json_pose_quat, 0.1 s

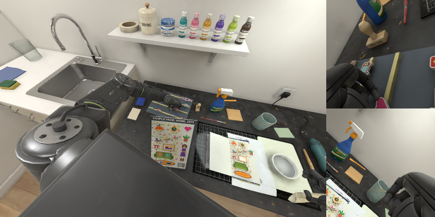R 378 -379 234, 28 9 -96, 91 28 30, 22, tips 14 15 90, 14 63 92, 6 37 62, -8 34 55, -18 33 50. L 580 202 9, 0 0 -100, -80 60 0, 8, tips 15 -24 91, 15 -53 92, 6 -36 54, -8 -33 49, -18 -34 44. Base. Head 31 54. Camera 115 37 699, 49 30 -81, 52 -85 0
{"right": {"position": [0.378, -0.379, 0.234], "rotation": [0.088, 0.588, 0.795, 0.121], "gripper": 0.022, "thumb": [0.014, 0.015, 0.090], "index": [0.014, 0.063, 0.092], "middle": [0.006, 0.037, 0.062], "ring": [-0.008, 0.034, 0.055], "little": [-0.018, 0.033, 0.050]}, "left": {"position": [0.580, 0.202, 0.009], "rotation": [0.001, -0.449, 0.894, 0.001], "gripper": 0.008, "thumb": [0.015, -0.024, 0.091], "index": [0.015, -0.053, 0.092], "middle": [0.006, -0.036, 0.054], "ring": [-0.008, -0.033, 0.049], "little": [-0.018, -0.034, 0.044]}, "base": [0.000, 0.000, 0.000], "head": [0.549, 0.950]}

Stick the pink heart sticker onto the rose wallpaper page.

{"right": {"gripper": 0.023}, "left": {"position": [0.580, 0.201, 0.026], "gripper": 0.000, "thumb": [0.015, -0.029, 0.088], "index": [0.016, -0.045, 0.089], "middle": [0.006, -0.037, 0.053], "ring": [-0.008, -0.034, 0.048], "little": [-0.018, -0.034, 0.043]}, "head": [0.548, 0.949]}
